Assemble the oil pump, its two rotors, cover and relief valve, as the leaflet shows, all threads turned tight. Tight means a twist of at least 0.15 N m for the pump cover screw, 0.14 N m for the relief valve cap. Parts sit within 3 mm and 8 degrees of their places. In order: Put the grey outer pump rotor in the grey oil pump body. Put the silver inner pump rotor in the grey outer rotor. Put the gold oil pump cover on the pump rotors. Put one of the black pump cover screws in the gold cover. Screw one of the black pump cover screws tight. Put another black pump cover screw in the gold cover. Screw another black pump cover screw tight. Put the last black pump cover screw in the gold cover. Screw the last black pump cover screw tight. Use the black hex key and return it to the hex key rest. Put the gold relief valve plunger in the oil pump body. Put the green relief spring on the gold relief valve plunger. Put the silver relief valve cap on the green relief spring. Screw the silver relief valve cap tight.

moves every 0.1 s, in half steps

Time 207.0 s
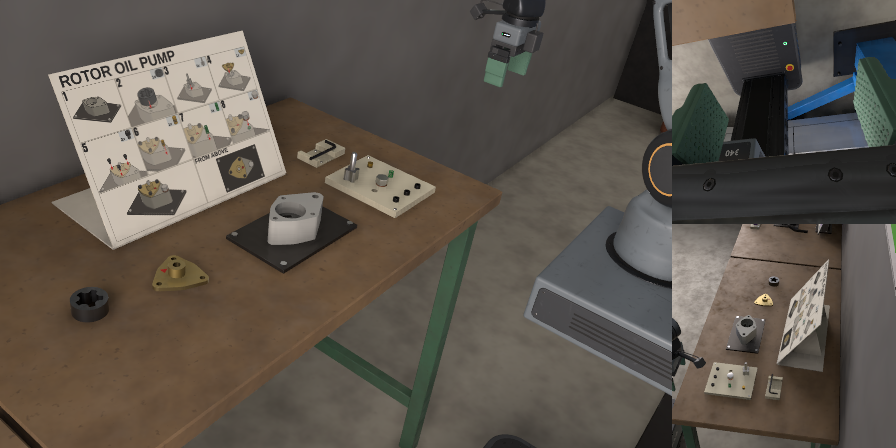C532 R601621589501600500562500579094e630538516

hold
B501500502
B503500507
B505500515
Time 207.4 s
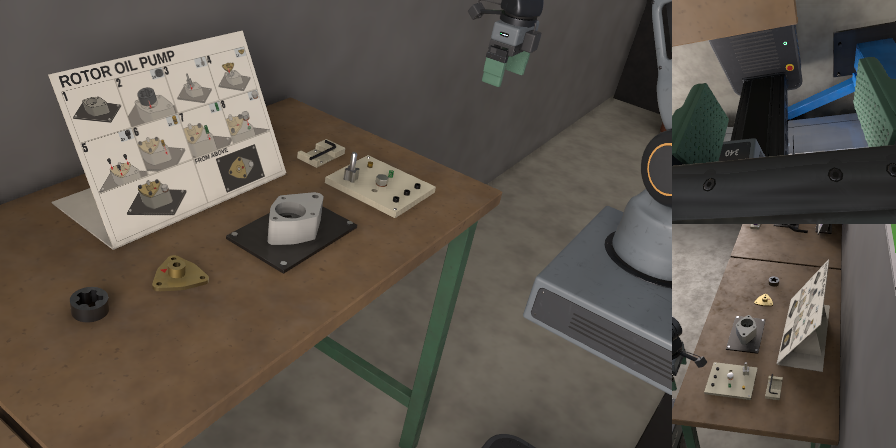C532 R599621589500600500561500579094e629538517

B508500524
B511500532
R497500500 B515501539
B517501545
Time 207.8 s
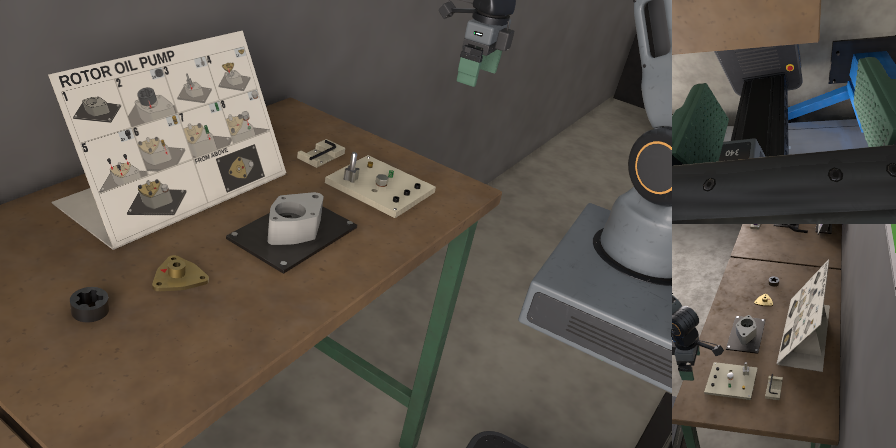C532 R583621585500600500553500585094e622538517

B519501550
B521501555
B523501562
R497500500 B525502568
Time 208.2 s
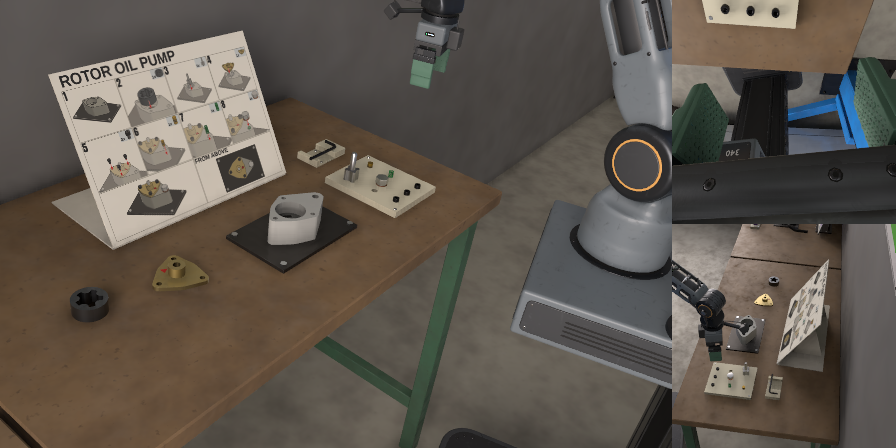C532 R557621576501600500538500593094e607538515

R499500498 B527502573
B529502575
B530502577
B531502582
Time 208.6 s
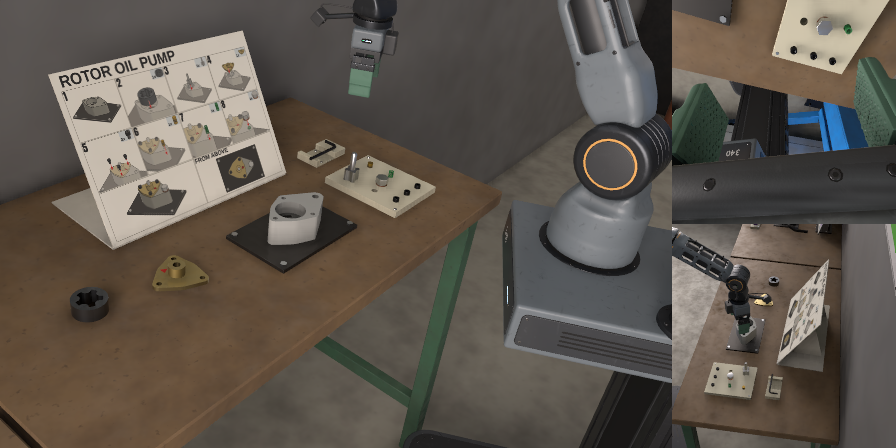C532 R524621557501600500515500599094e588538509

R499500498 B531503584
B532503585
B532503584
B532503583
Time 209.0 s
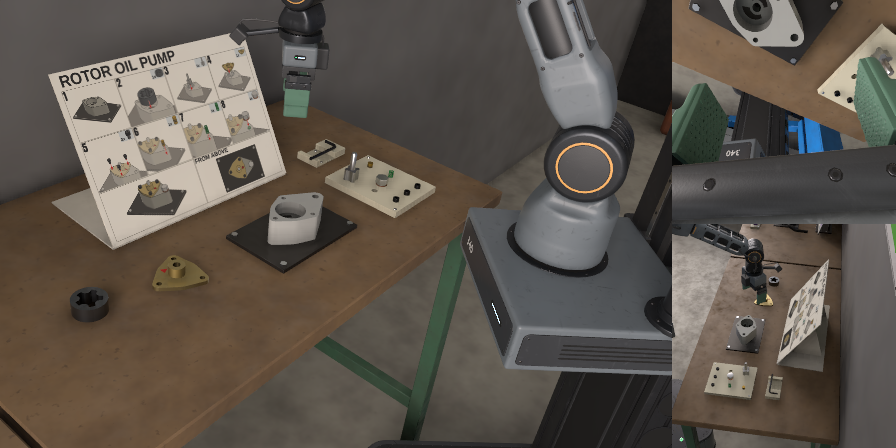C532 R494621527501600500490500599094e568538497

B531503583
B531503581
B531503580
B529502576
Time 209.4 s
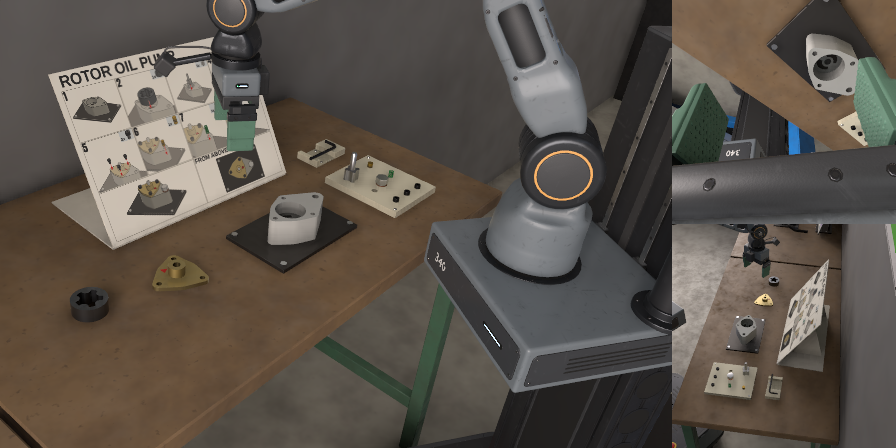C532 R474621492501600500466500594094e552538481

B527502572
B526502569
B525502566
B523502560
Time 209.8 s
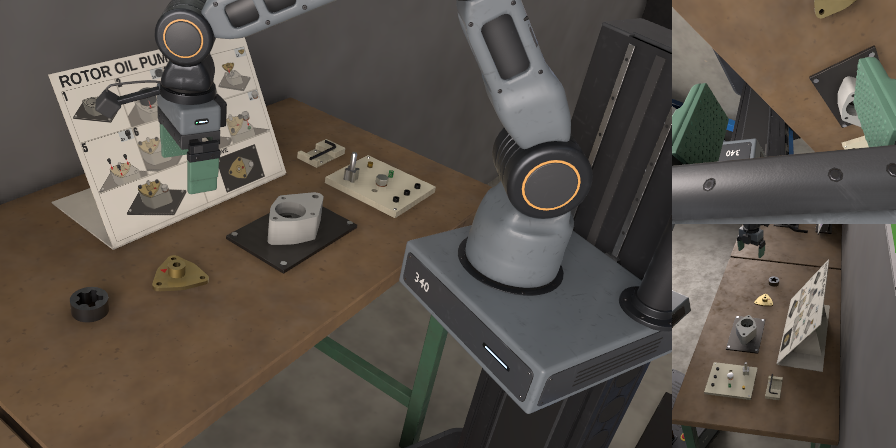C532 R464621461501600500448500585094e543538465

B520502554
B518501548
B516501541
R500500503 B513501535
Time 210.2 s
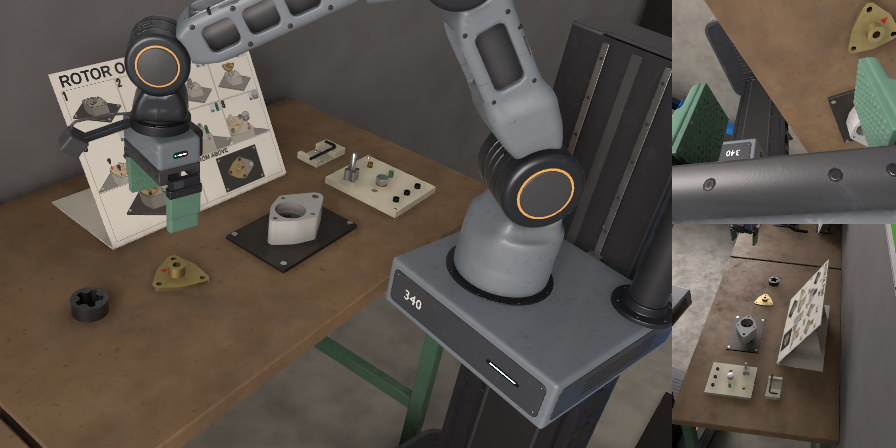C532 R460621438500600501437500577094e538538453

B510501529
B507501521
B505501514
hold
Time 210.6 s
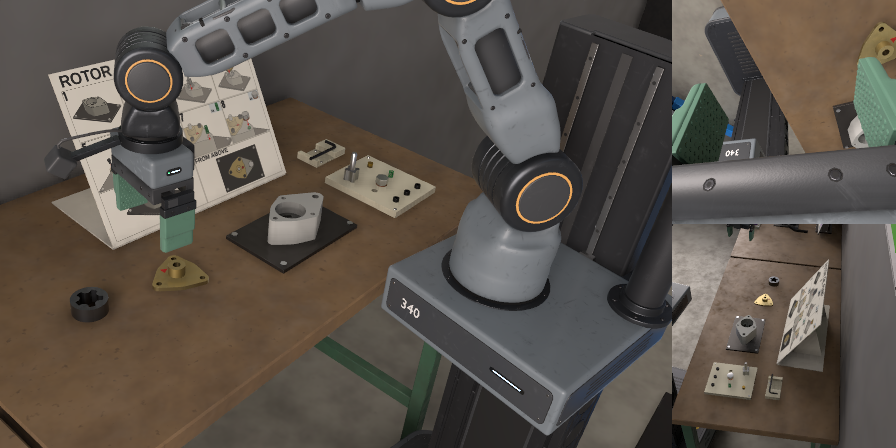C532 R460621430500600501433500574094e536538447

hold
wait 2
R500500500
hold
hold
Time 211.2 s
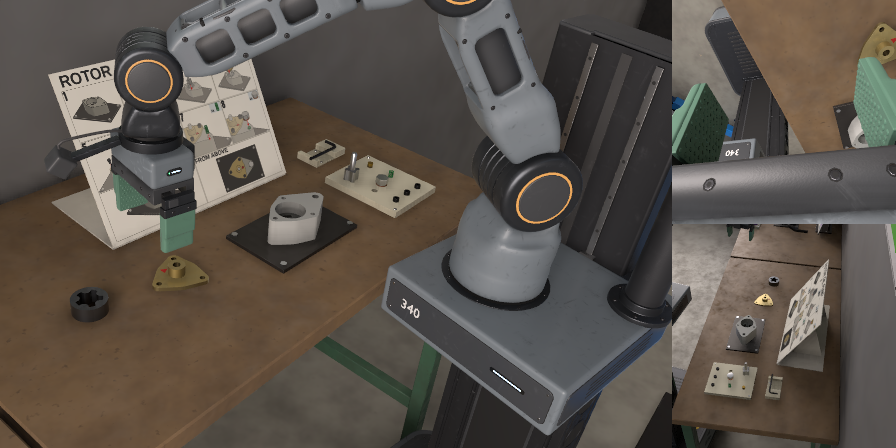C532 R460621430500600500433500574094e536538447

hold
R492510506500502500480 B500500500
R484522516500504500500
R472540528500506500500
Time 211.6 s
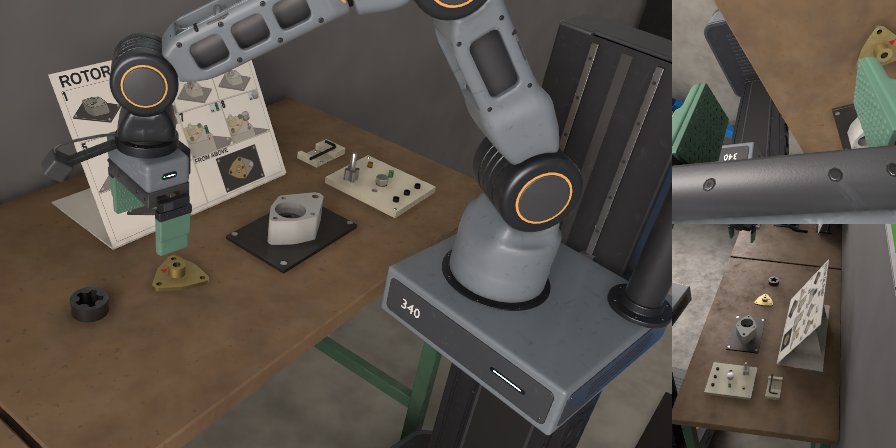C532 R458624432500600500434500575094e534539447

R460558543500508500500
R451572551500510500500
R448576553500510500500
R446578554501510502500
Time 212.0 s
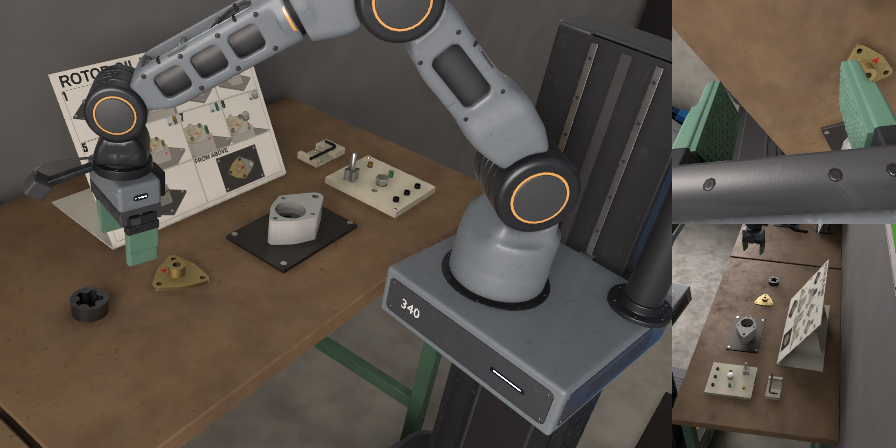C532 R449637441501600500439500579074e523548450

R446578554500510503500
R448580553498512501500
R449580552500512500500
R457572546501510502500
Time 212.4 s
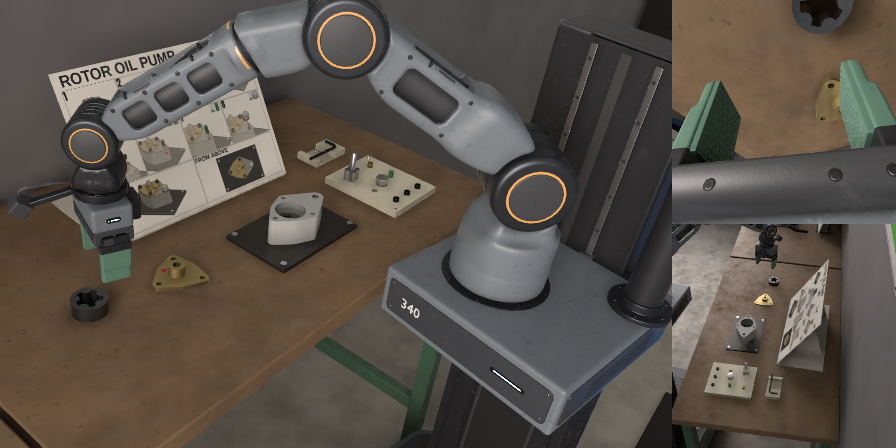C532 R437656454501600500446501584074e511561454

R465562536501510502500
R478544523
R487530513500504503500
R494514505
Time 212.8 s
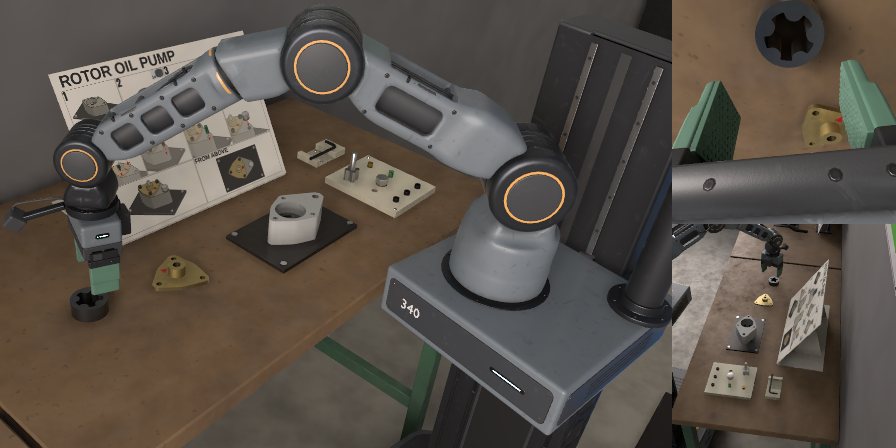C532 R433665458500600500450500587074e506571457

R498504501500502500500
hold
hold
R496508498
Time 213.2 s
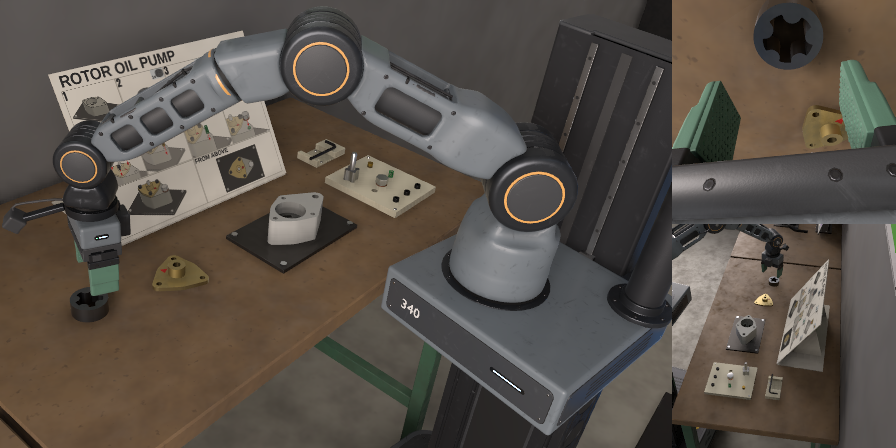C532 R433665458500600500450500587074e505572457

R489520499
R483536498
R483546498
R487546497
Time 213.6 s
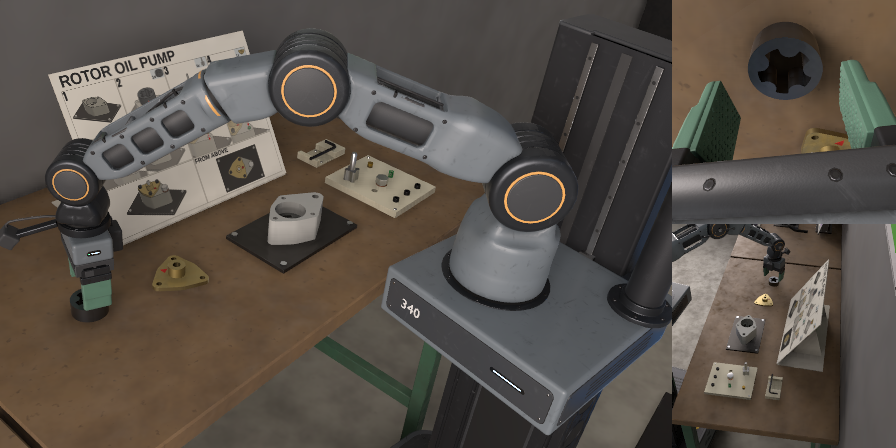C532 R430673458501600500450500587074e503579457

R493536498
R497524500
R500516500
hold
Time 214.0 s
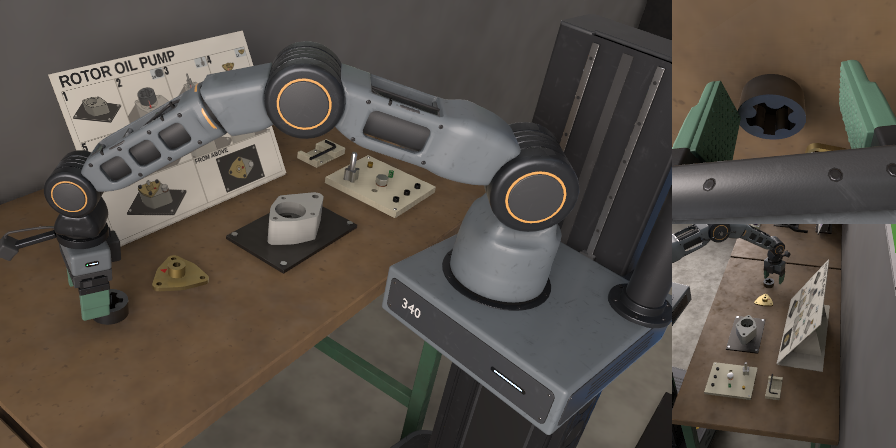C532 R429676458501600499450501587074e501583457

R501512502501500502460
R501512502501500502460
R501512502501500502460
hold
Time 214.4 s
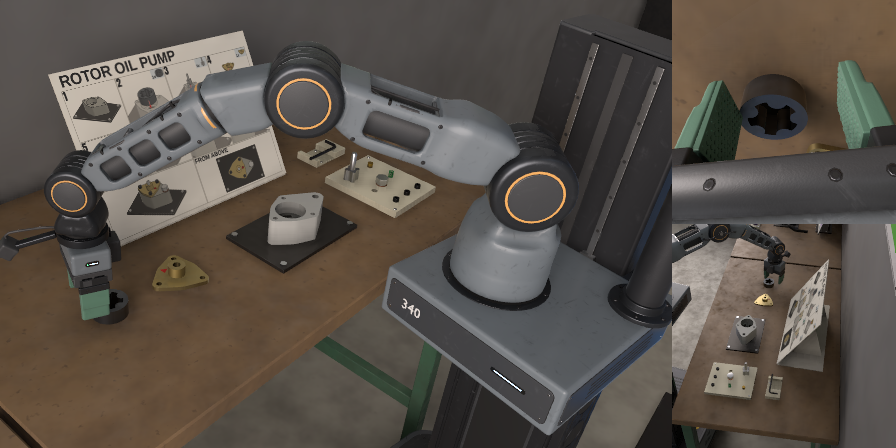C532 R429676457501600499450502587066e501583457

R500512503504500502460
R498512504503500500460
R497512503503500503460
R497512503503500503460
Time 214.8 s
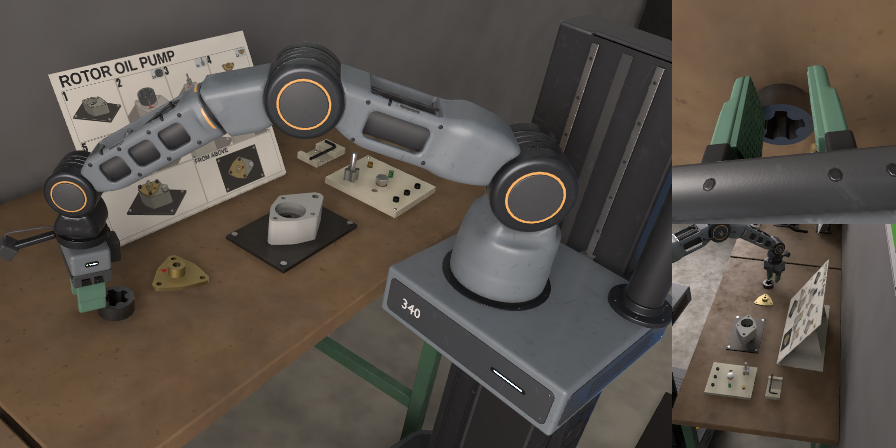C532 R429676457501600499451501587030e501583457

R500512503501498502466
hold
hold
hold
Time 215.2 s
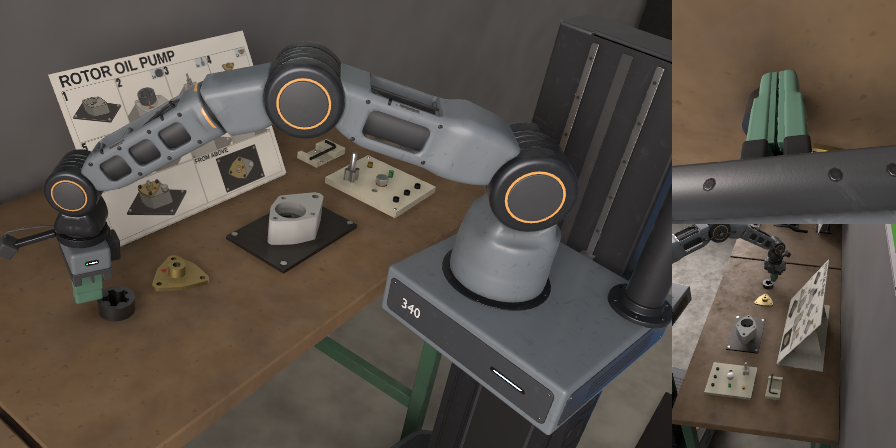C532 R429676458500600500450500587000e501583457

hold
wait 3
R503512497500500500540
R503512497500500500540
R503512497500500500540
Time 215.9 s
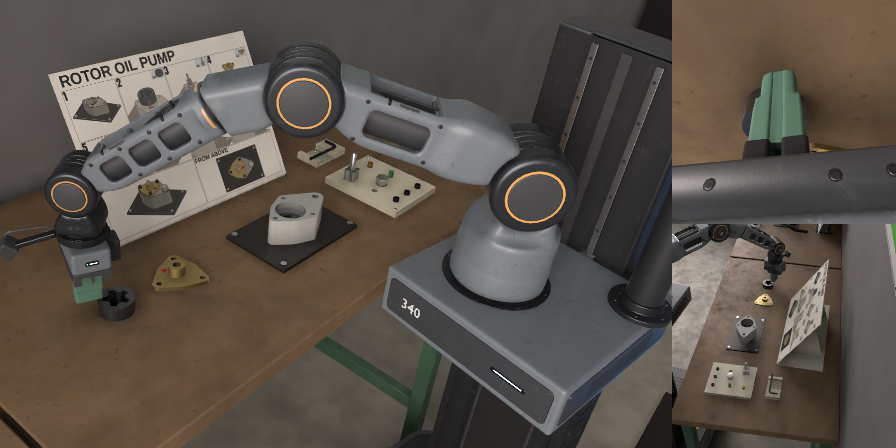C532 R429676458500600501450499587000e501583457

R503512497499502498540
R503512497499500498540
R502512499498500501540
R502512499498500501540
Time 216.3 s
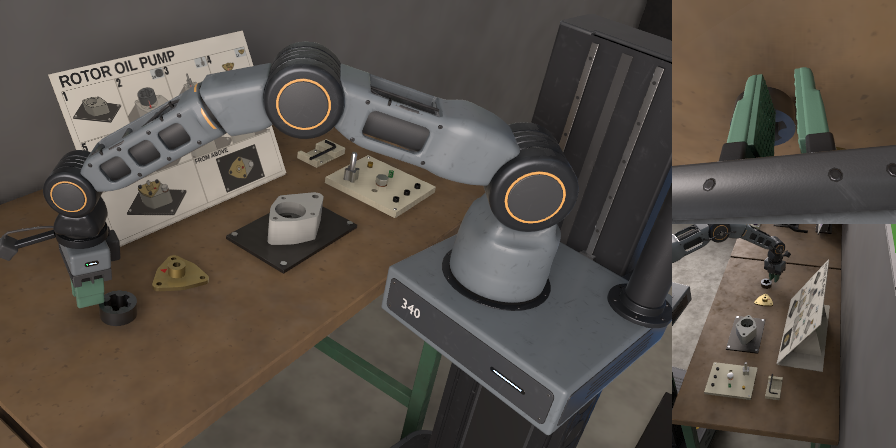C532 R429676458500600500450500587023e501583457

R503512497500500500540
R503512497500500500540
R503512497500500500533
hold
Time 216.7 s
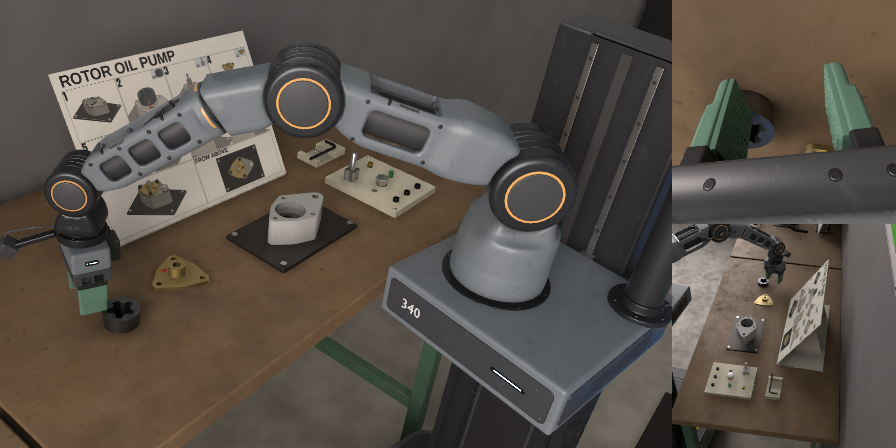C532 R429676458500600500450500587055e501583457

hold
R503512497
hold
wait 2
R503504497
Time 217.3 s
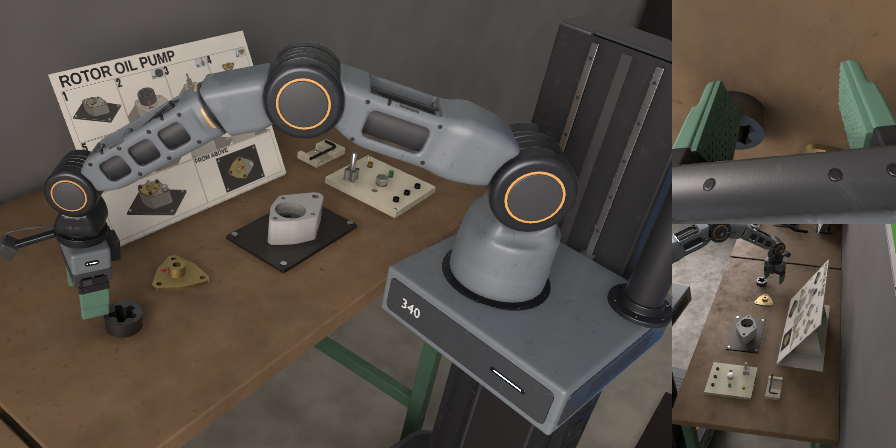C532 R429676458500600499450501586073e501583457

R504494499
R506472501501502502500
R508450504
R511446507
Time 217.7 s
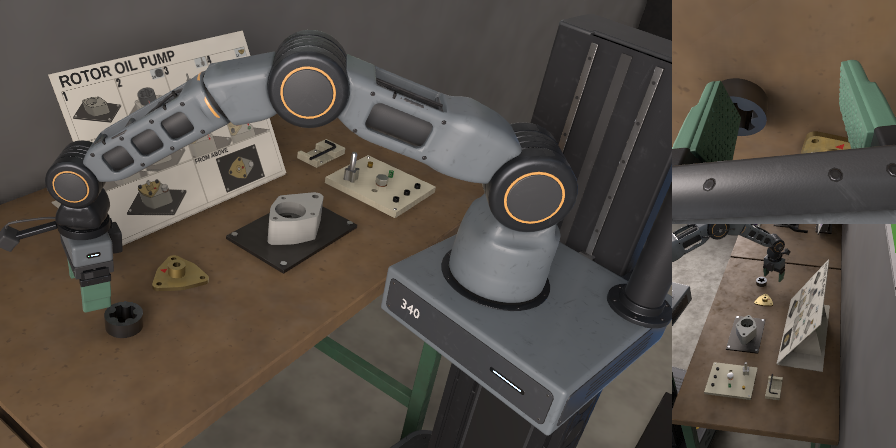C532 R430671458500600500450500587074e503578457

R511458507
R507478505
R505498503
hold
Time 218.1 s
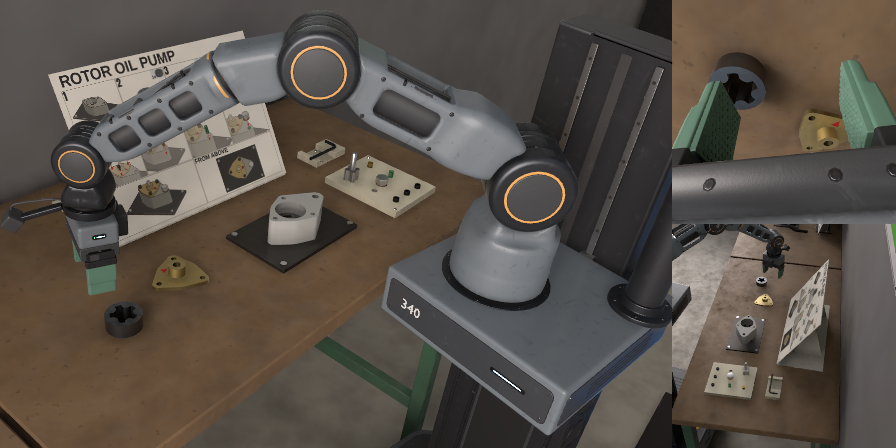C532 R432666459500600500451500587074e505573458

hold
hold
R508498494500510500500
R520494489500520500500
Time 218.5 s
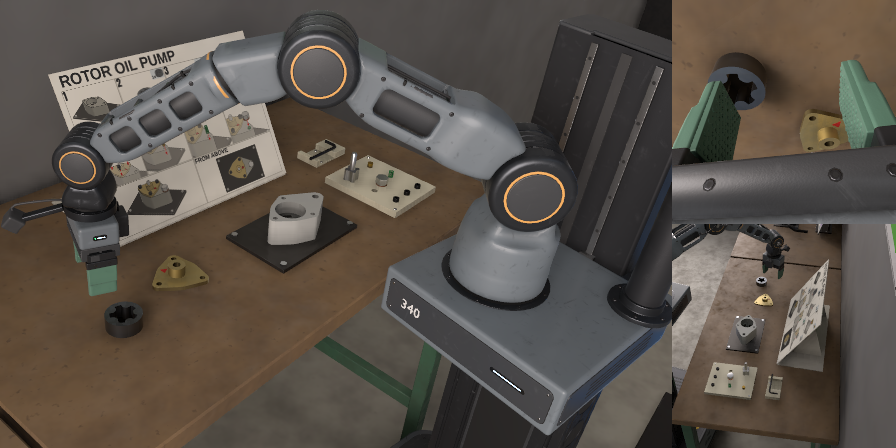C532 R432666459500600500453500588074e505572457

R538490480500528500500
R551490474500534500500
R556494470500536500500
R551500474500536500500
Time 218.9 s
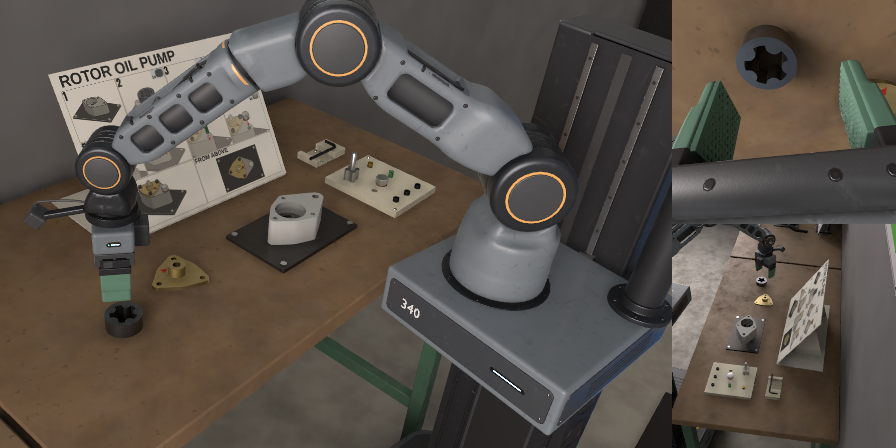C532 R442664454500600500475500597074e510563455

R533508483500532500500
R516512492499524498500
R505510496499512498500
hold
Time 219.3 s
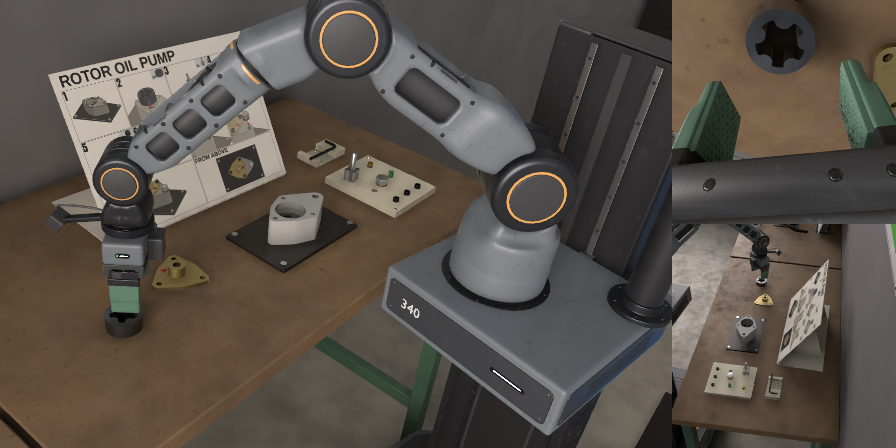C532 R447666452500600500492500600074e512561454

hold
hold
R494508499
R492520499
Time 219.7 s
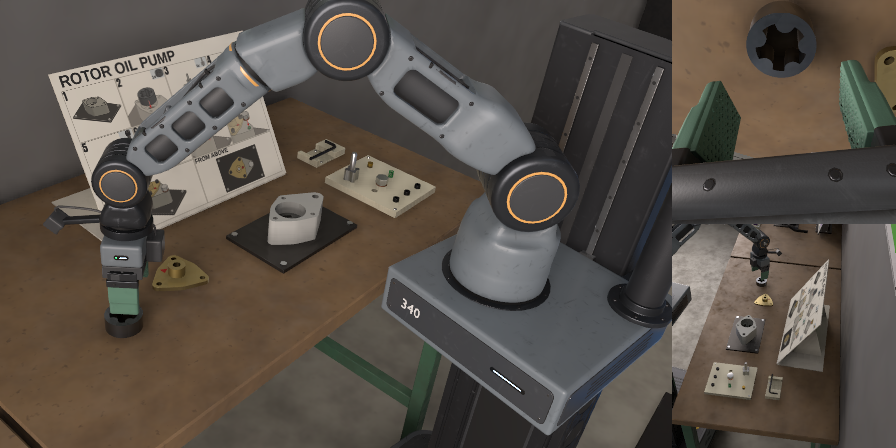C532 R446667451500600500492500600074e511562454

R486534499
R486542499
R489540499
R494534499
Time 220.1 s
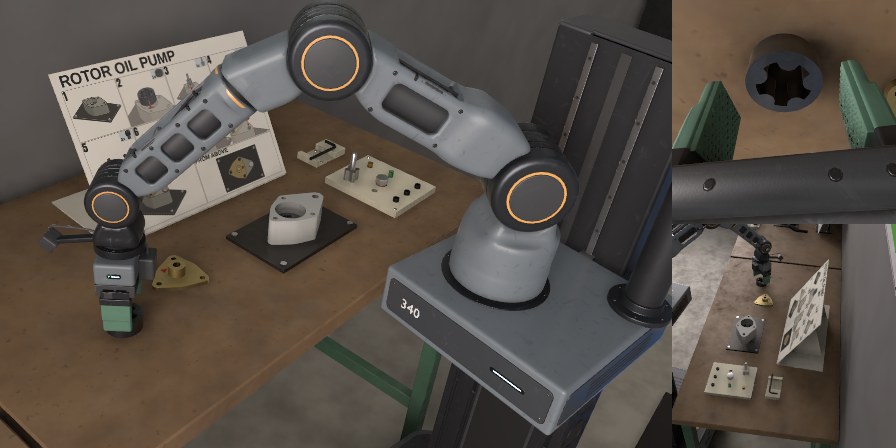C532 R443675451500600500492500600074e507568453

R500522500
R500514500
R500506500
R500502500
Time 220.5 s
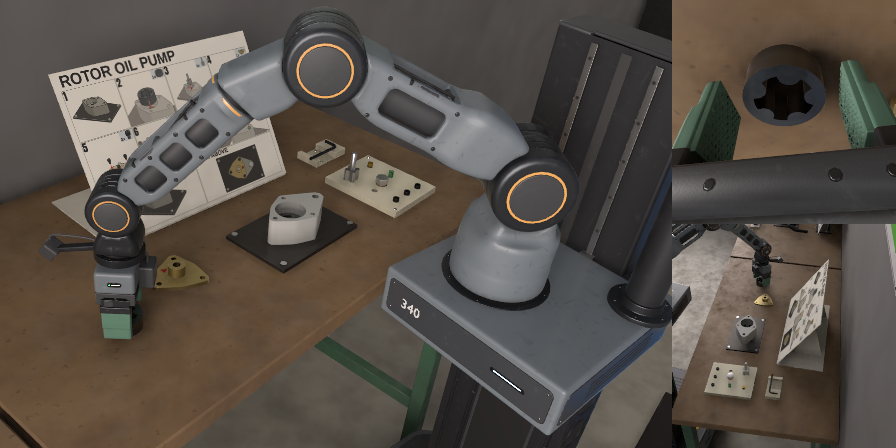C532 R444678451500600500492500600074e506571453

R500500500500500500460
R500500500500500500460
R500500500500500500460
hold
R500498500500500500460
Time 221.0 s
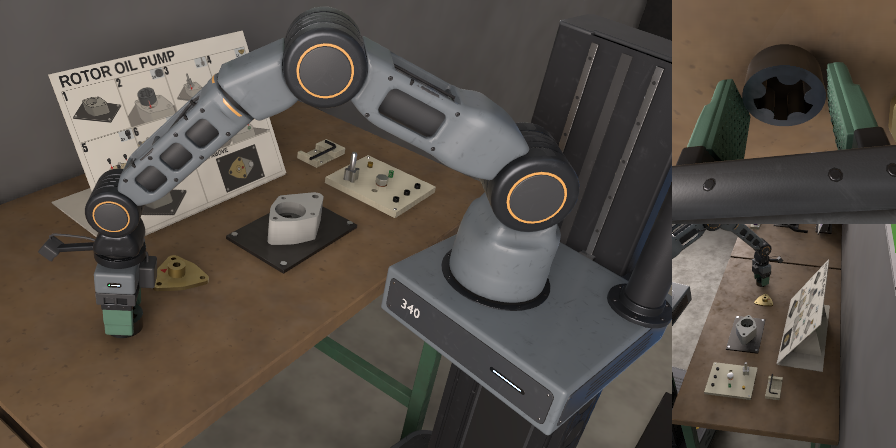C532 R444678451500600500492500600055e506571453

R500498500500500500460
R500500500500500500490
R500500500500500500490
R500500500500500500490
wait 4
R500486500
R500468500
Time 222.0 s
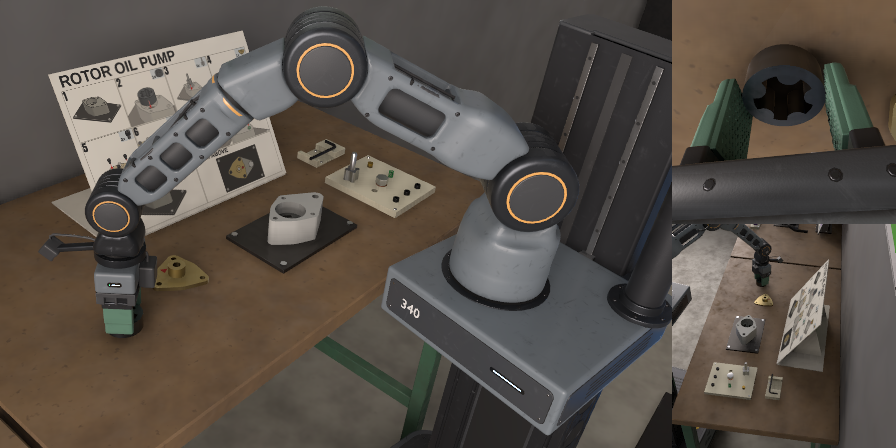C532 R444677451500600500492500600054e506570453

R501444502
R509428508
R524426529500504500500
R543436553500508500500
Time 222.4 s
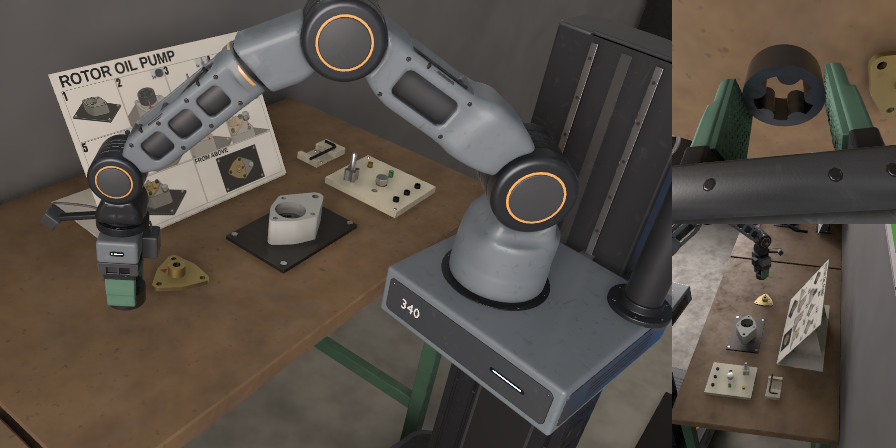C532 R446664454500600500493500600054e512560455

R558452571500514500500
R566464580502520499500
R569478583502524499500
R570484585500526500500
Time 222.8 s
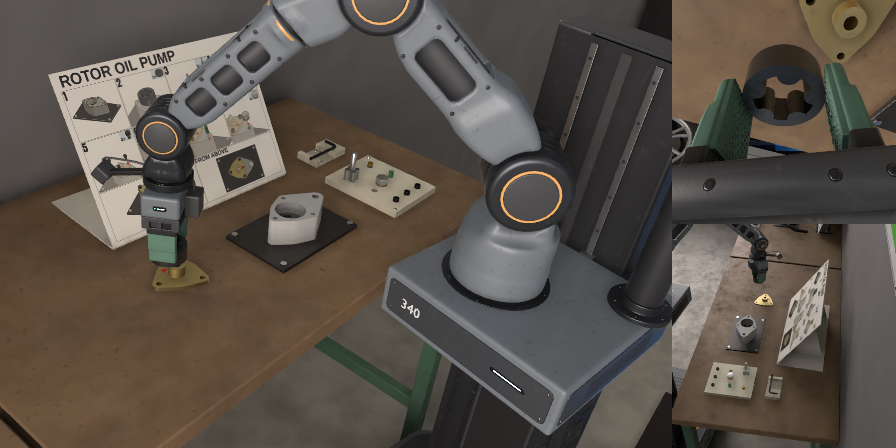C532 R457656467499600500504500600054e522549462

R570490588500528500500
R570492588502528499500
R571496587502528499500
R571500587500528500500
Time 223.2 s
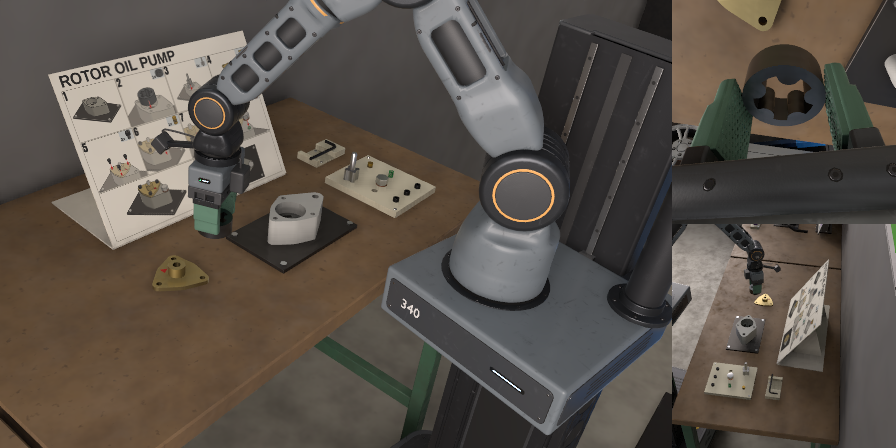C532 R474654488499600500526500596054e530543470

R571502587500528500500
R571506587500528500500
R570508585502526499500
R568510586502526499500
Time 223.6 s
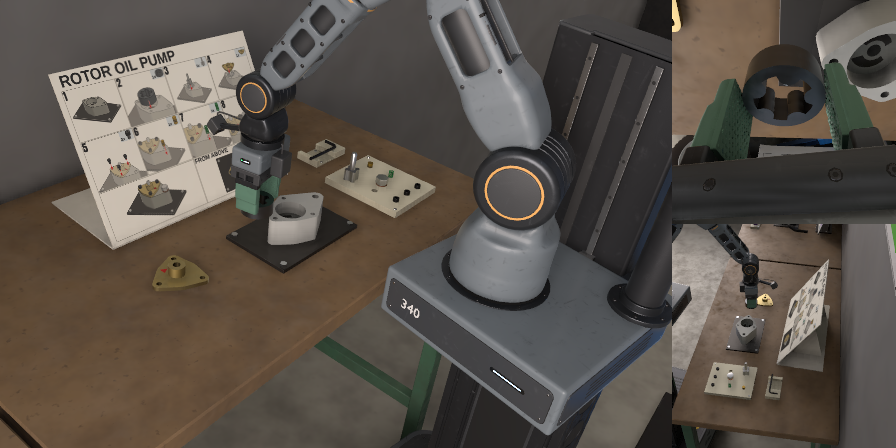C532 R489656506499600500545500589054e537541479

R561512577500526500500
R552514563500524500500
R536514543502516499500
R520514525502510499500
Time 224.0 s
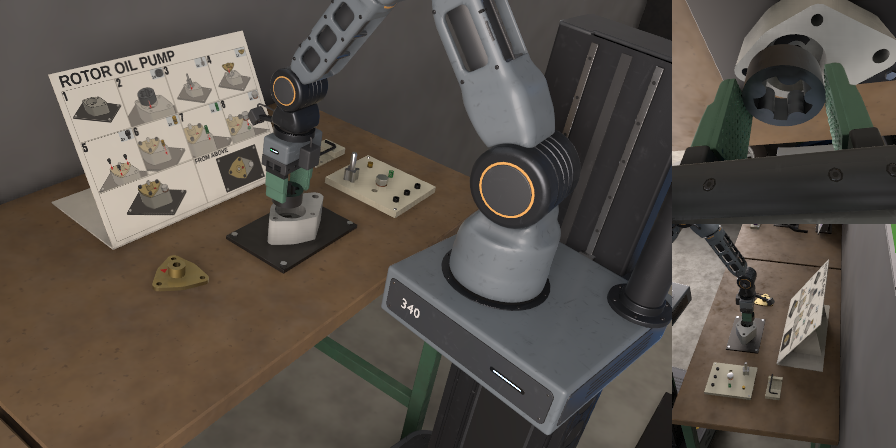C532 R499658519499600500559500581054e540542486

R508508509
R503502503500502500500
hold
hold
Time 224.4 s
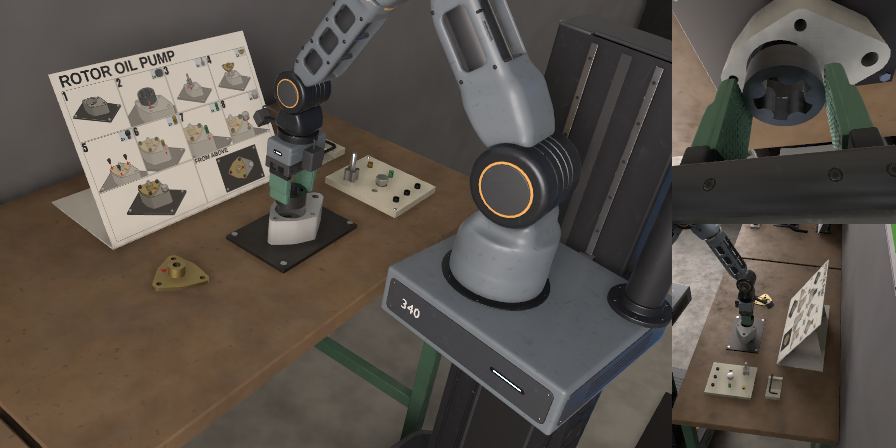C532 R500660521500600500561500579054e540542487

hold
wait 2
R500504497
R501508494
R501510492
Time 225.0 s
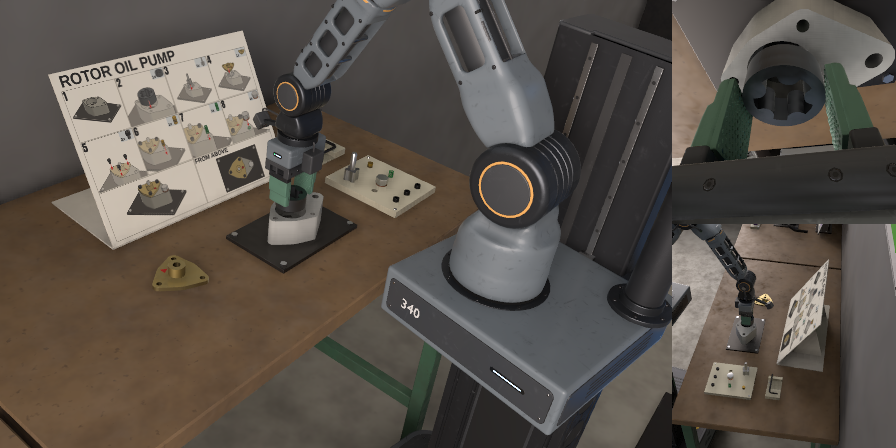C532 R500661520499600501561500579054e540543487

R502510493
R502510496
R500506500
R500504500
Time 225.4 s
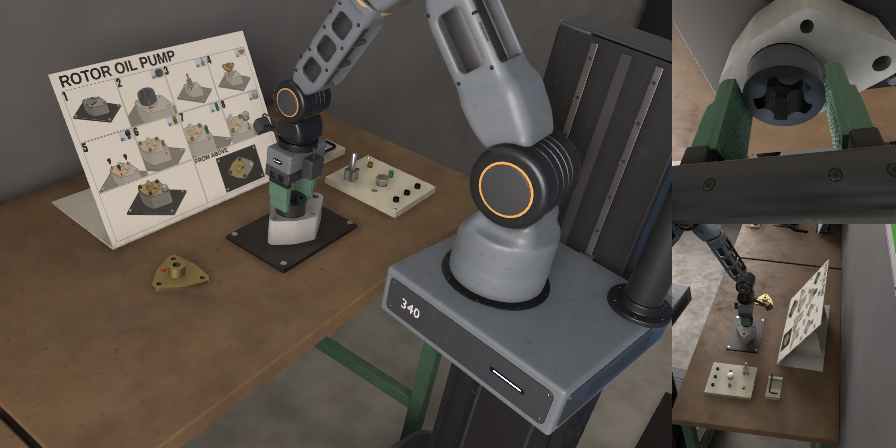C532 R501663519500600500561500579054e539544488

R500502500
R500502500
hold
R500500500
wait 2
